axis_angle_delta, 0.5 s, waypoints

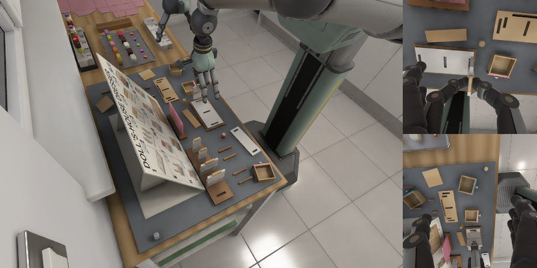R 453 -256 1004, 0 0 -100, -100 -2 0, 126, tips 0 -75 145, 23 74 147, 0 74 147, -23 74 147. L 446 -62 911, 0 0 -100, 2 -100 0, 1, tips 0 11 144, 23 -77 145, 0 -8 146, -23 -82 144. Base. Camera 747 492 1471, -29 -51 -81, -89 44 5

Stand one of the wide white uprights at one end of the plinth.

right position: 0.0 0.1 0.0; rotation: -0.93 0.34 0.14 0.1
left position: 0.1 0.0 -0.4; rotation: 0.39 -0.51 0.76 0.5; gripper: 0.0; thumb: 0.0 -0.9 -0.4; index: 0.0 0.0 0.0; middle: 0.0 1.5 -0.7; ring: 0.0 0.0 0.0
base: 0.0 0.0 0.0
